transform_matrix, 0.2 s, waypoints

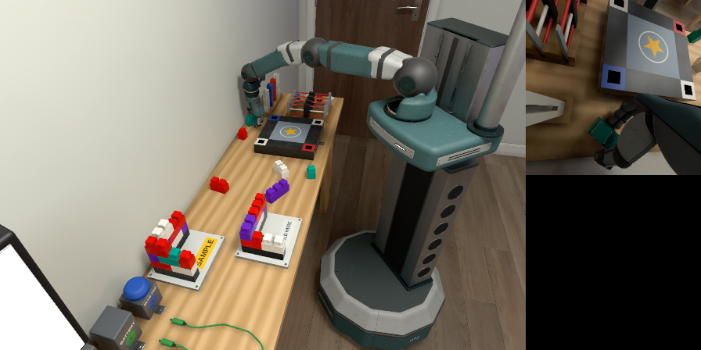R 370 -624 36, 16 -58 -80, -21 77 -60, 50, tips 15 14 124, 21 78 125, 4 79 125. Base. Camera 765 744 845, -23 -74 -63, -94 34 -6
matrix: -0.964 -0.213 0.161 0.370 -0.267 0.769 -0.581 -0.624 -0.001 -0.603 -0.798 0.036; gripper: 0.050; thumb: 0.015 0.014 0.124; index: 0.021 0.078 0.125; middle: 0.004 0.079 0.125
base: 0.000 0.000 0.000

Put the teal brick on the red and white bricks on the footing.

matrix: -0.966 -0.205 0.157 0.370 -0.258 0.772 -0.582 -0.624 -0.002 -0.602 -0.798 0.034; gripper: 0.036; thumb: 0.015 0.020 0.124; index: 0.021 0.070 0.125; middle: 0.004 0.071 0.125
